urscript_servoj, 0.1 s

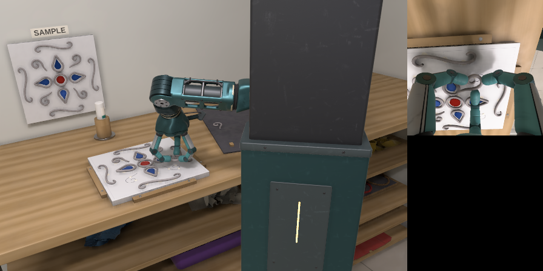R joints -99 7 89 -41 -95 -94, 101 343 34, 1 0 -100, -99 -14 -1, 28, tips 0 -23 136, 19 11 136, -19 11 137. Torso joints 794. Base. Camera -808 30 538, 89 22 -41, 22 -97 -4
servoj([-1.7202, 0.1152, 1.5541, -0.7078, -1.6535, -1.6329])
rq_move(207)
set_thumb([0.000, -0.023, 0.136])
set_index([0.019, 0.011, 0.136])
set_middle([-0.019, 0.011, 0.137])
set_torso([0.794])
set_base([0.000, 0.000, 0.0000])

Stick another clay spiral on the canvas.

servoj([-1.7503, 0.0915, 1.5579, -0.6896, -1.5706, -1.6943])
rq_move(233)
set_thumb([0.000, -0.021, 0.135])
set_index([0.016, 0.007, 0.133])
set_middle([-0.016, 0.008, 0.134])
set_base([0.000, 0.000, -0.0004])
